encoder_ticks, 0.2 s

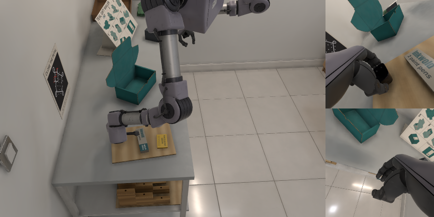R joints -54 25 139 13 -70 9, 123 -319 199, -42 -7 -91, 89 16 -42, 31, tips 15 24 124, 23 70 125, 5 69 125, -11 40 66, -27 38 59. L joints -31 29 93 85 -41 -86, 228 315 35, 12 -14 -98, -64 75 -19, 42, tips 15 -18 124, 23 -75 125, 5 -74 125, -12 -42 57, -27 -39 53. Torso joints 774. Base. Camera -337 1004 1110, 30 -62 -72, -91 -42 -2
1432,2329,3627,2193,1248,2148,31,15,24,124,23,70,125,5,69,125,-11,40,66,-27,38,59,1699,2377,3105,3019,1583,1069,42,15,-18,124,23,-75,125,5,-74,125,-12,-42,57,-27,-39,53,774,0,0,2048

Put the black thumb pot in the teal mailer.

1432,2329,3626,2194,1248,2148,31,15,23,124,23,70,125,5,69,124,-12,40,66,-27,38,59,1696,2379,3111,3018,1584,1074,27,16,-29,122,23,-71,125,5,-67,123,-12,-42,57,-27,-39,52,774,0,0,2048
